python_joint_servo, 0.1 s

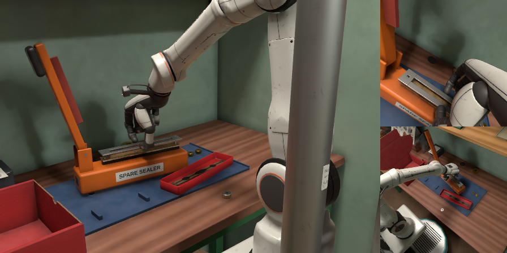R joints 2 1 121 -8 22 0, 620 0 110, 4 3 -100, 99 -10 3, 19, tips 24 37 155, 24 92 157, 9 64 90, -14 61 80, -31 59 73. Torso joints 459. Camera -309 541 507, 75 -59 -30, -62 -78 -1
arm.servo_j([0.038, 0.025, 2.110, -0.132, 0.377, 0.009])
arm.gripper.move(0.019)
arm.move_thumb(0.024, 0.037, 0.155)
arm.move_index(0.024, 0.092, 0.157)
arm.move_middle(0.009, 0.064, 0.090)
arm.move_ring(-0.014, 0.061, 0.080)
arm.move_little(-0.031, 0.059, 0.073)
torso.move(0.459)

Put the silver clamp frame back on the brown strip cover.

arm.servo_j([0.037, 0.030, 2.115, -0.133, 0.366, 0.016])
arm.gripper.move(0.004)
arm.move_thumb(0.025, 0.053, 0.149)
arm.move_index(0.027, 0.077, 0.150)
